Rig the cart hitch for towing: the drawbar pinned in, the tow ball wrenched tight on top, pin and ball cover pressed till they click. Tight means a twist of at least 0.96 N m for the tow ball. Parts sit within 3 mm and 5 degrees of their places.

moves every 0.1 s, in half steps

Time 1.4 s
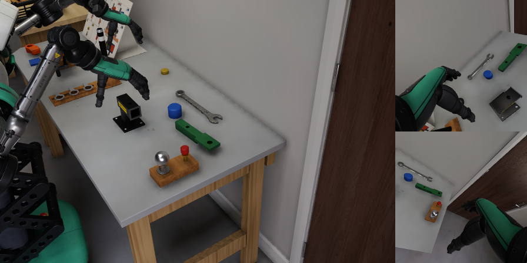C538 R442645473501600500592499539096t515488623i521606624m504606625r487607622l472604602e379650413 L426662592500600500408500461096t515512623i521394624m504394625r487393622l472396602e347647637

hold
R506512513500498500500t500506501i500494501m500494500r500494500l500496502 L505500515500514500500
R519534535500496500500t500511501i500489501m500488500r500488500l500491504 L515502540500536500500
R530554554500494500500t500511501i500488501m500488500r500488500 L520504555498548499500
R536564567500494500500t500512500i500488500m500488500r500488500 L522506556498548499500
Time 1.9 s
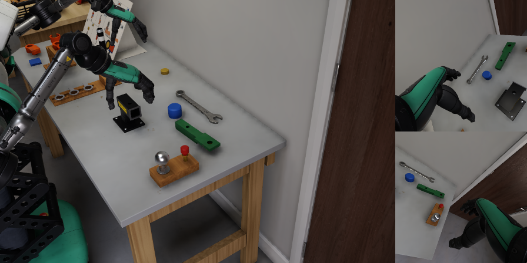C538 R447653481500600500591500542079t515499624i521593626m504594625r488594622l472596606e379647413 L429663600500600500401500485096t515512623i521394624m504394625r487393622l472396602e343650641

R541572575500492500500t500512500i500489500m500488500r500488500l501495503 L518504544498540499500
R543578578501492498500t500512500i500490500m500488500r500488500l501490503 L513502532500530500500
R547582580503490499500t500502500i500499500m500496500r500495500l501490502 L507500519501518498500
R547582580503490499500t501515499i500493500m500497500r500495500l500491501
R548582583501492498500t500501500i500497500m500497500l500498500
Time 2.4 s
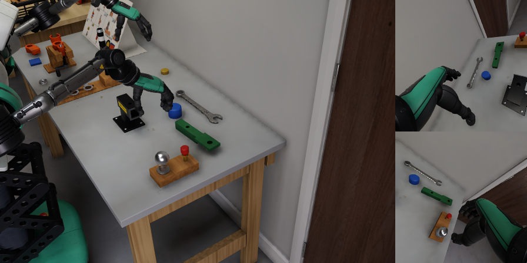C538 R459674502499600499587501549050t515516624i521581626m504582625r488581622l473583609e384632422 L432664605500600500400500504096t515512623i521394624m504394625r487393622l472396602e341653643

R548582583501492498500t500503500i500496500m500495500r500496500l500496500
R546582585503490499500t500512498i500493499m500495499
R546582585504490498500t502532492i500483497m500492498
R548582583502492497500t500505500i500496500m500497500
R548582583502492497500t499487502i500506501m500502501
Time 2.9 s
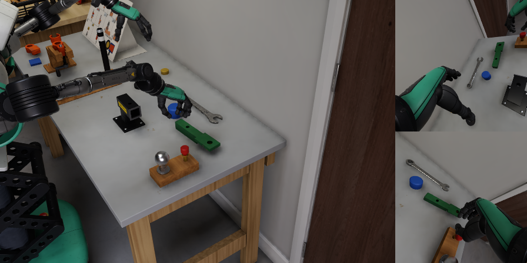C538 R472695524499600499583501556025t516532622i521570625m504574625r488578622l473580609e400625443 L432664605500600500400500504096t515512623i521394624m504394625r487393622l472396602e341653643

R546582585502490497500e568548577
R546582582503490499500e567570571
R543580576503492499500e554564573 L500500500
R540574569502494497500
R531564557502494497500
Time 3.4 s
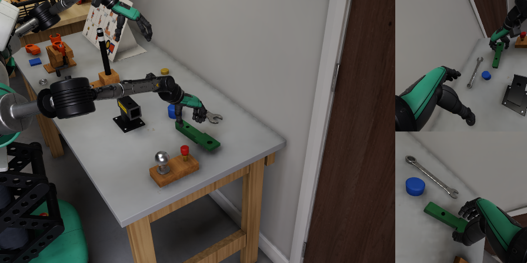C538 R483716544499600499579501562045t515517624i521577626m504577625r488578622l473580609e415638463 L432664606500600500400500504096t515512623i521394624m504394625r488393622l472396602e341654643

R523550542e522548544
R515536526501498498500e514542523
R509522512501498498500e509528512
R504512505e502512504
R502502501e500502500
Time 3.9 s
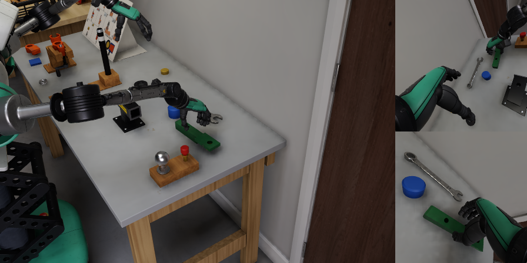C538 R486723549500600500577500564045t515517624i521577626m504577625r488578622l473580609e418647470 L432664605500600500400500504096t515512623i521394624m504394625r487393622l472396602e341653643

Re502502501
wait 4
L498498499
R498498499
hold
hold
R500502500
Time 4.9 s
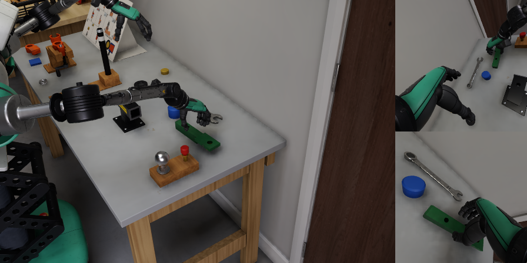C538 R486723548500600500577500564045t515517624i521577626m504577625r488578622l473580609e418647470 L432664605500600500400500504096t515512623i521394624m504394625r487393622l472396602e341653643

R499516497
R498530496
R499536497
R498532499e504524500
R498522499
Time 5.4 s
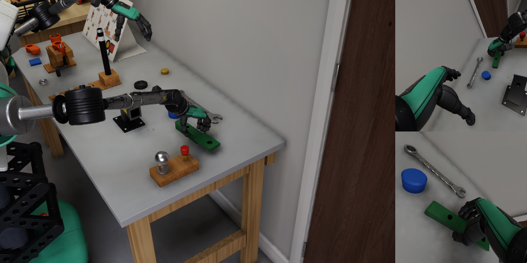C538 R485730548500600500577500564045t515517624i521577626m504577625r488578622l473580609e419650470 L432664605500600500400500504096t515512623i521394624m504394625r487393622l472396602e341653643

R499514497
hold
R499502502
hold
hold
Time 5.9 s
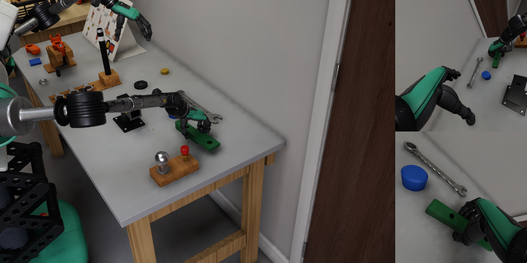C538 R486732548500600500577500564045t515517624i521577626m504577625r488578622l473580609e419652470 L432664605500600500400500504096t515512623i521394624m504394625r487393622l472396602e341653643

R500500500t500503500i500497500m500497500r500497500l500497500
R499502502t500505500i500495500m500495500r500495500l500495500
Rt500505500i500495500m500495500r500495500l500495500
Rt500504500i500495500m500495500r500495500l500495500
Rt500503500i500495500m500495500r500495500l500500501
Rt500503500i500495500m500495500r500495500l500501500
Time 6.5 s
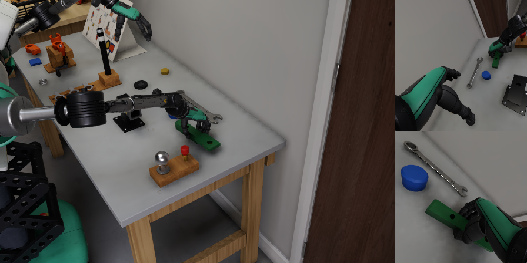C538 R486732548500600500577500564032t515523624i521570626m504570625r488570622l472576609e419652471 L432664605500600500400500504096t515512623i521394624m504394625r487393622l472396602e341653643

Rt500499500i500494500m500495500r500495500
Rt500499500i500499500m500499500r500494500l500501500
Rt501514497i500493498m500497499r500498499l500499500
Rt503529491i499485495m500493497r500495498
Rt504538485i499480493m500490496r500493498
R500498500m500489496r501494498l500498500
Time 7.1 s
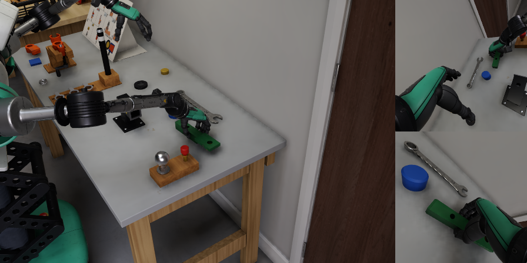C538 R485733548500600500577500564026t515526624i521566625m504567625r487567622l472576609e419652471 L432664605500600500400500504096t515512623i521394624m504394625r487393622l472396602e341653643

Rt504537485i499478492m501488496r501493498
Rl500497500
R501490498
R501482498
R500470500
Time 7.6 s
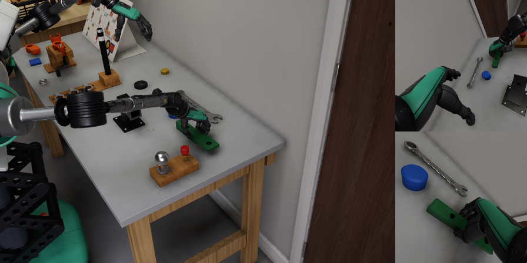C538 R486732548499600499577501564026t516525624i519566625m504566625r488565621l472574609e419652470 L432664606500600500400500504096t515512623i521394624m504394625r487393622l472396602e341653643

R501454503
R501436503i501478492l500498500
R499424502
R497430501
R497442501t501537484r500496499l500498500
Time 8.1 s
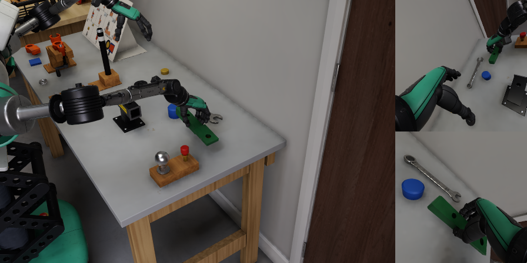C538 R486719548500600500577500563026t517525624i521566625m505566625r488565621l472572609e418646468 L432664605500600500400500504096t515512623i521394624m504394625r487393622l472396602e341653643

R497458501
R499468502
Rl500498500
R498486499
Re502508497
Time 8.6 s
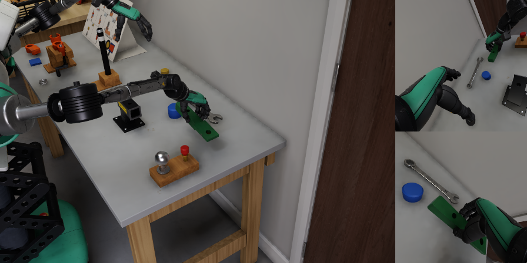C538 R486715548500600500577500564026t517525624i521566625m505566625r488565622l472569609e418645467 L432664605500600500400500504096t515512623i521394624m504394625r487393622l472396602e341653643

Rt500537484l500498500
hold
R494488499
R483478494497500498500l500498500
R470468488
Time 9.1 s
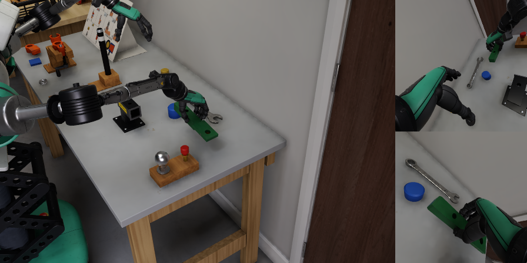C538 R484714547500600499577501564026t516525624i521566625m505566626r488565622l472567609e417645466 L432664606500600500400500504096t515512623i521394624m504394625r487393622l472396602e341653643

R457462483496502495500
R445466478494502494500l500498500
R436470475491502495500
R426474471490502494500
R418482469490502494500l500498500
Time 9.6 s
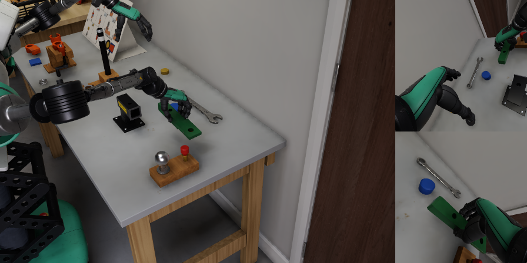C538 R469709541506600493579500562026t516525624i522566625m505566626r488565622l473564609e413637456 L432664606500600500400500504096t515512623i521394624m504394625r487393622l472396602e341653643

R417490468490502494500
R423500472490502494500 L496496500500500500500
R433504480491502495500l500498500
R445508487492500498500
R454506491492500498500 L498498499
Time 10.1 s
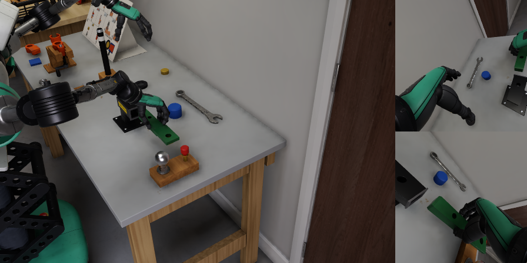C538 R452712535510599486579500561026t516526624i522566625m505566626r488565622l473561609e408633449 L432664606500600500400500504096t515512623i521394624m504394625r487393622l472396602e341653643

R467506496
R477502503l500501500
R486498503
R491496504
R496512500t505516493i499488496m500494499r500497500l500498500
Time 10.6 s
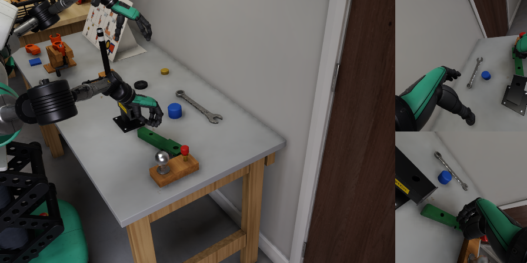C538 R448712536511598485579500561000t513550616i521554622m505557622r488561620l473562609e408632450 L432664605500600500400500504096t515512623i521394624m504394625r487393622l472396602e341653642

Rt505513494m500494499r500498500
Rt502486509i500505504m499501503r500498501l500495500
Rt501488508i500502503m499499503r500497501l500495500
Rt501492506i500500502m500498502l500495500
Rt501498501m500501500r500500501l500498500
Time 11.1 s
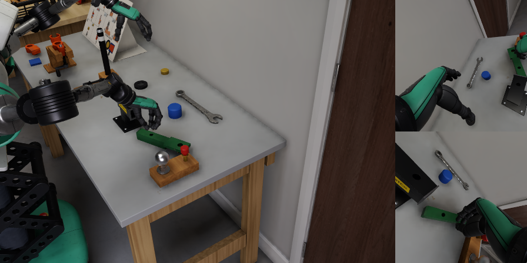C538 R448714535511598485579501561001t515540625i521555626m504555626r488557622l473555609e408633450 L432664605500600500400500504096t515512623i521394624m504394625r487393622l472396602e341653642

R502502501500496500500t501491500i500507500m500507500r500507500l500509500 L500500500
R505506503502492501500t500485500i500513500m500513500r500510500l499514500
R509510505503488502500t500481500i500518500m500516500r500515500l500518500
R510512506503486502500t500484500i500516500m500515500r500512500l500514500
R512514507503484502500r500510500l500511500
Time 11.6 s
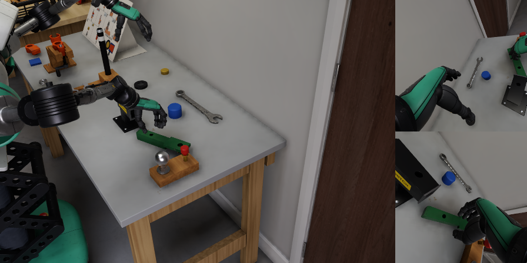C538 R450716537511599487573501568041t515519624i521575626m504575626r488574622l472576610e409634450 L432664605500600500400500504096t515512623i521394624m504394625r487393622l472396602e341653643

R512514507503482502500
R512514507503482502500
R512514507503482502500
R512516507502482504500
R510516506502482504500
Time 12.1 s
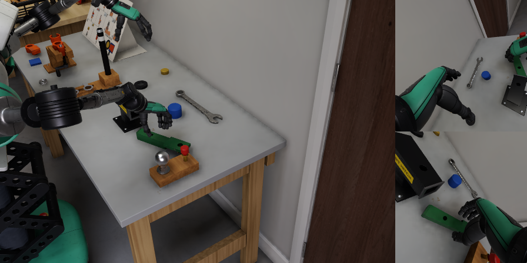C538 R453720539509599491561501579046t515516624i521578626m504578626r488577622l472580610e410637450 L432664605500600500400500504096t515512623i521394624m504394625r487393622l472396602e341653643

R510512506503484502500
R509508505504486500500
R507506504504490500500
R503504502502494501500
R502502501
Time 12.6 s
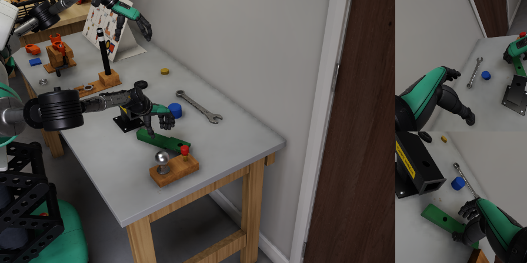C538 R455723540509599494553500585046t515516624i521578626m504578626r488577622l472580610e411638451 L432664605500600500400500504096t515512623i521394624m504394625r487393622l472396602e341653643

hold
hold
R500512500500498500500
R500526500
R498534499500498500500
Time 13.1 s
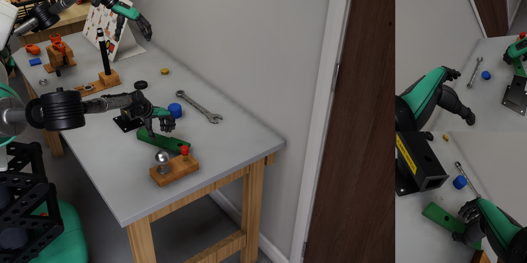C538 R455726540509599494552500585046t515516624i521578626m504578626r488577622l472580610e412639451 L432664605500600500400500504096t515512623i521394624m504394625r488393622l472396602e341653643

R497530501
R497526501
R499522502
R500518500
R500512500
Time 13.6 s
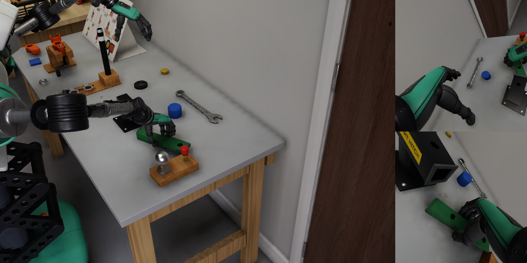C538 R455733540509599494552500586046t515516624i521578626m504578626r488577622l472580610e413642453 L432664605500600500400500504096t515512623i521394624m504394625r487393622l472396602e341653643

hold
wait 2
R499500497t500507500i500494500m500494500r500495500l500496500
R499502497
Ri500494500m500494500r500495500l500496500
R500500500t500504500i500493500m500494500r500495500l500496500
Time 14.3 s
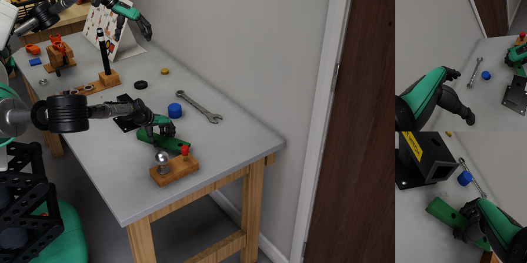C538 R455733540509599494552500586034t515522624i521572626m504572626r488572622l472576609e414643453 L432664605500600500400500504096t515512623i521394624m504394625r487393622l472396602e341653643

Rt500504500i500493500m500494500r500495500l500496500
R500500500t500499500i500493500m500494500r500495500l500501500
Ri500498500m500494500r500495500
Rt501516496i499492497m500496498r500493500l501500500
Rt503531490i499485494m500494496
Rt504541483i499479492m501491495r500494498
Rr501492497l500499500
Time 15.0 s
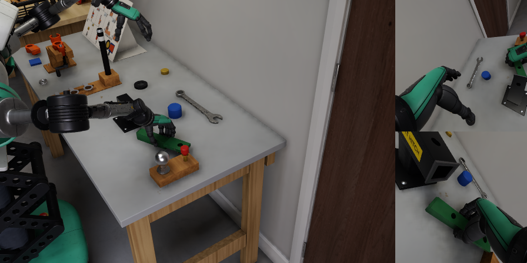C538 R455734540509599494551500586026t515525624i521565625m504566625r487566622l473575610e414643453 L432664605500600500400500504096t515512623i521394624m504394625r487393622l472396602e341653643

Rt504538484
R500498500500502500500m500490496r501492497
hold
R500492500
R500482500
R500470500
R501454503r500494498l500499500
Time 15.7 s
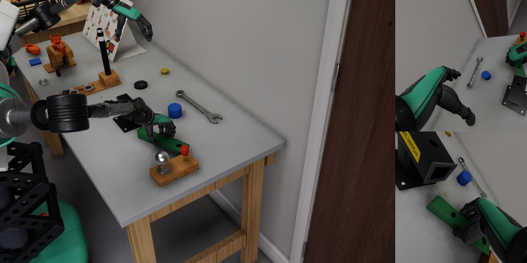C538 R455732540508599494552501585026t518525624i521566626m504566625r488564622l473575610e413642453 L433664606500600500400500504096t515512623i521394624m504394625r487393622l472396602e341653643

R498440503
R496428502
R497432501
R499442502t500537485i499478492l500499500
R499460502
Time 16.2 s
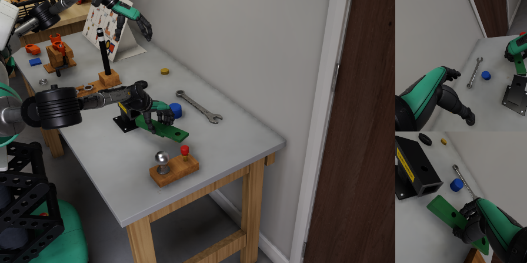C538 R455718540509599494552500585025t517525624i522566626m504566625r487564622l473574610e410636450 L432664605500600500400500504096t515512623i521394624m504394625r488393622l472396602e341653643

R499468502
hold
hold
R497490501
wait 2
Rt499537485r501494498l500499500
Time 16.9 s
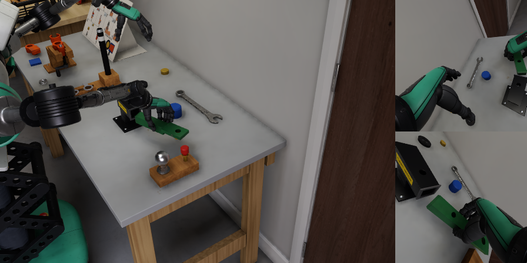C538 R455716540509599494552500585025t517525624i522566626m504566625r487565622l473573610e409635450 L432664606500600500400500504096t515512623i521394624m504394625r487393622l472396602e341653643

hold
R496488500
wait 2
R497490501
hold
R496490500500504500500
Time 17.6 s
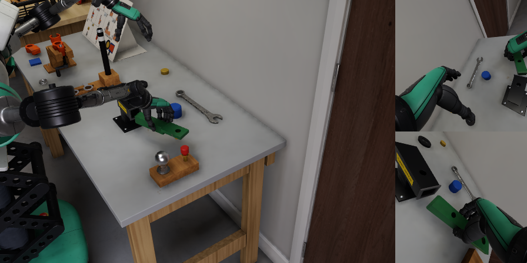C538 R455716540509599494552500585026t517525624i522566626m504566625r488565622l473573610e409635449 L432664606500600500400500504096t515512623i521394624m504394625r487393622l472396602e341653643

R490488496500510500500t498537484m500491497l500499500e499504494
R488488493498514499500e497500493
R486488489498518499500e495492497
R486488489498522499500
R483488490498524499500
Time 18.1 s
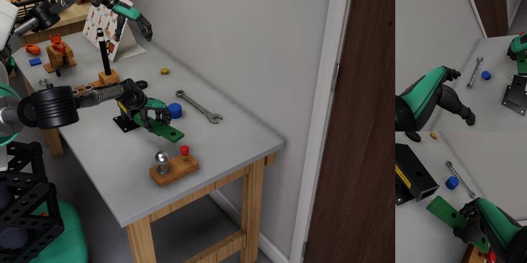C538 R452716538508599492565501576026t516525624i522566626m504566625r488565622l473573610e409635448 L432664605500600500400500504096t515512623i521394624m504394625r487393622l472396602e341653643

R483488490498524499500
R483488490497524498500
R486486489497522498500
R486486492498518499500
R490488494498512499500
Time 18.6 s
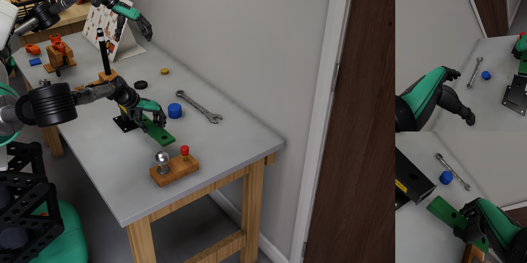C538 R449715535507599490579501562026t516525624i522566626m504566625r488565622l473573610e408633448 L432664605500600500400500504096t515512623i521394624m504394625r487393622l472396602e341653643

R492490498498508499500m501490496l501498499
R494490499
R496490500500502500500
R498490499
hold
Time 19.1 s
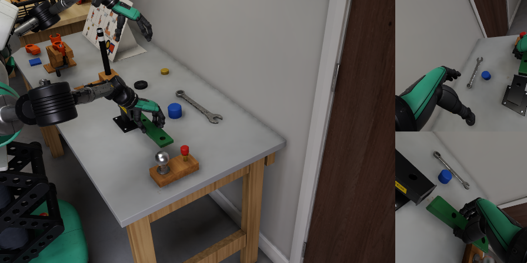C538 R448715535507599489580501559026t516525624i522566626m504566625r488565622l473572609e408633449 L432664605500600500400500504096t515512623i521394624m504394625r487393622l472396602e341653643

hold
hold
R493488507498504499500
R489486514498506496500
R487486518
R487488518499502497500
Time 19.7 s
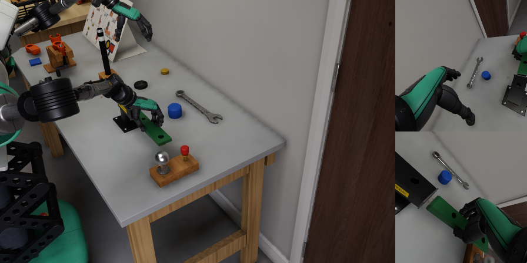C538 R447715537508599488582500557026t516525624i522566626m504566625r488565622l473572609e409631452 L432664606500600500400500504096t515512623i521394624m504394625r487393622l472396602e341653643

R488488516e506506513
R486490515r500492497e507510511
R485490517e507510511
R482488522e507504516
R480490525e508504521
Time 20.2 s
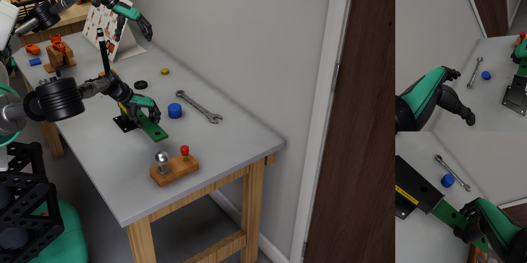C538 R444714542508599488582500557026t515525624i522566626m504566625r487565622l473572609e411633455 L432664605500600500400500504096t515512623i521394624m504394625r487393622l472396602e341653643

R479490530e510508525
R479490530e512516522
R479488530
R481490528
R480490525
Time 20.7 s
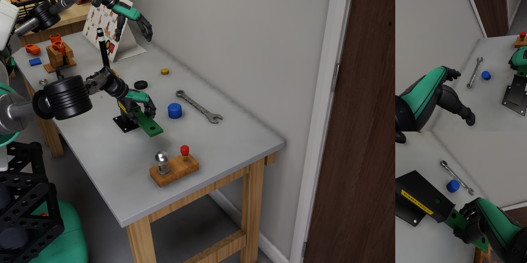C538 R439714549508599488582500557026t515525624i522566626m504566625r487565622l473572609e413635461 L432664605500600500400500504096t515512623i521394624m504394625r487393622l472396602e341653643

R483490520
R489488514
hold
hold
Rr501492497l499499501
hold
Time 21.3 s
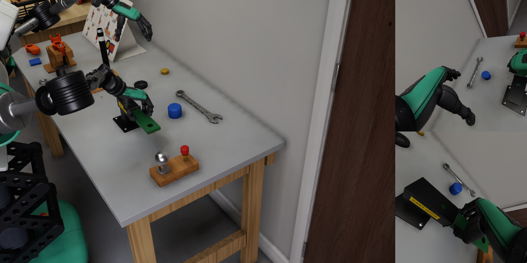C538 R437714552508599488582500557026t516525624i522566626m504566625r487565622l473572609e414635464 L432664605500600500400500504096t515512623i521394624m504394625r487393622l472396602e341653643

R497498501t498529490i499483494m500492497r501494498
R497496501t499510498i499494499m500497499r500498499l500500499
Rt500499500i500501500m500501500r500501500l501501499
Ri500501500m500502500r500501500l501502499
R497494498t500499500i500502500m500502500r500502500l500503500
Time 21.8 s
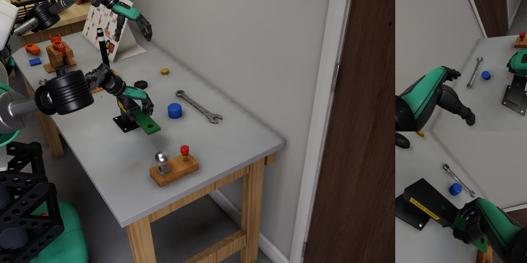C538 R437714553508599489582500557030t515522625i522568626m504568626r488567622l474573608e414635464 L432664605500600500400500504096t515512623i521394624m504394625r487393622l472396602e341653643

Rt500499500i500502500m500503500r500503500l500503500
Rt500496500i500505500m500505500r500506500l500505500
Rt500492499i500510499m500510499r500510500l500510501
Rt500488500i500513500m500514500r500514500l499514500
Rt500490500i499512500r500512500l499511500
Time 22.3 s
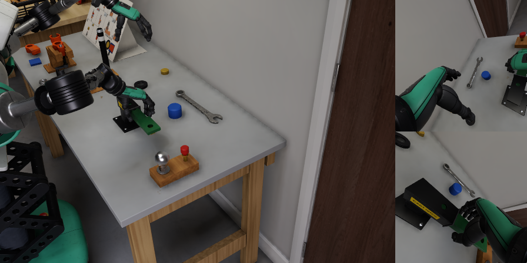C538 R437714552508599488582500557053t515512624i522581626m504581625r488581622l473588609e414635464 L432664605500600500400500504096t515512623i521394624m504394625r487393622l472396602e341653643

R502498497i499507500m500506500l500504500
R512494481505502503500l500499500
R522492464512504507500
R527492456515504509500l499500500
R528492458514504508500l499502499
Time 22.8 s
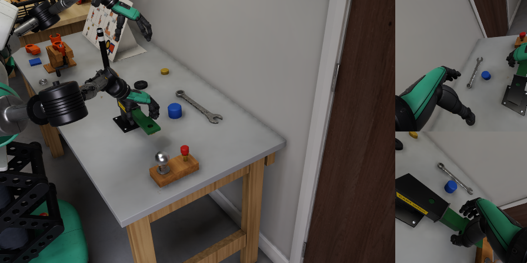C538 R441713546503600496584500555061t515508624i521585626m504585625r487585622l473587610e412636455 L432664605500600500400500504096t515512623i521394624m504394625r487393622l472396602e341653643

R522494469510504506500l499502499
R513496480507502504500
hold
R502498497l499503499
R500498500
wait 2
